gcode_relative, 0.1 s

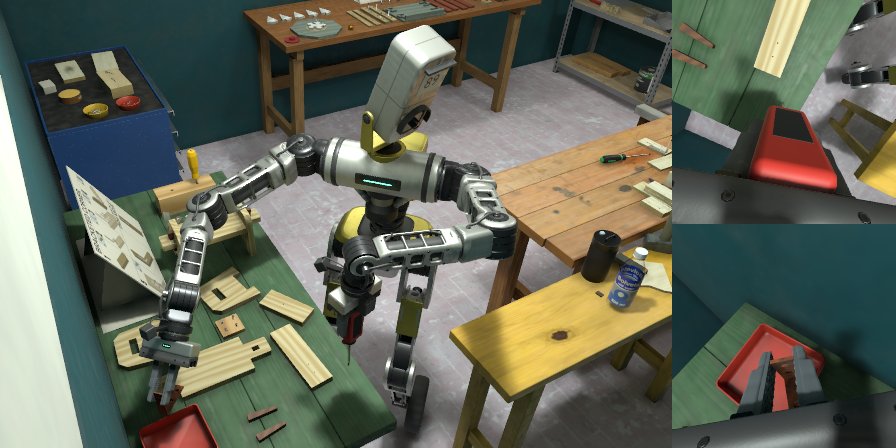R 722 -299 958, 74 3 -67, 4 -100 0, 19. L 483 41 1047, -4 -8 -100, -88 48 0, 42. Base. Camera 1292 250 1988, -75 -23 -63, -30 95 1

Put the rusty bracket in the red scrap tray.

T1 G91 G1 X0.0 Y0.0 Z0.0 A0.0 B0.0 C0.0 S0.0
T2 G91 G1 X0.2 Y-0.4 Z0.2 A0.0 B0.0 C0.0 S31.8
M100 (base) 4.3 0.2 1.0
